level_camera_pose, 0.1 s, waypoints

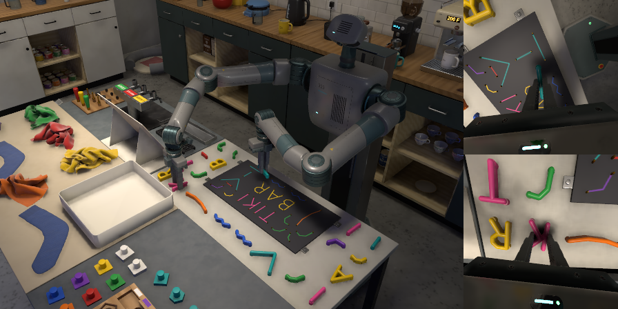R -257 1156 1433, 0 100 0, 58 0 -81, 34. L 125 1098 1460, 0 100 -1, 92 0 40, 10. Base. Camera 1171, -1 57 82, 100 1 0
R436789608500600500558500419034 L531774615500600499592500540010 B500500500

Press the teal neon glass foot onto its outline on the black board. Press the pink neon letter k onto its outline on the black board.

R436789608500600500559500419020 L524780636500600500576501564000
